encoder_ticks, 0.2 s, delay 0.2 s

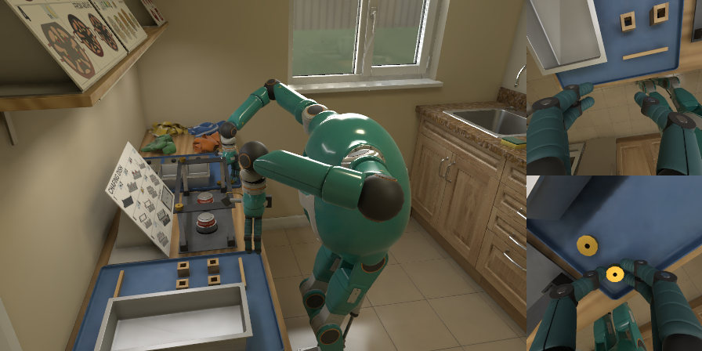R joints 87 93 -94 117 -88 64 -9, 380 -373 25, 0 1 -100, -63 -78 -1, 19, tips 0 -19 146, 12 16 147, -12 19 148. L joints 86 98 -60 122 -72 93 -58, 360 342 199, 1 1 -100, -25 -97 -1, 57, tips 0 38 145, 12 -37 147, -12 -37 147. Torso joints 473. Base. Camera 456 1148 775, -13 -89 -43, -99 15 -1
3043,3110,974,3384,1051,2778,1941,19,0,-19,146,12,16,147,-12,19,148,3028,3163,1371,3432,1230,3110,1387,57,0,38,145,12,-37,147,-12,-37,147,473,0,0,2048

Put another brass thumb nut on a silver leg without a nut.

3045,3112,976,3385,1053,2782,1941,2,0,-11,142,12,11,145,-12,11,144,3028,3163,1371,3432,1230,3110,1387,58,0,38,145,12,-38,147,-12,-37,147,473,0,0,2048
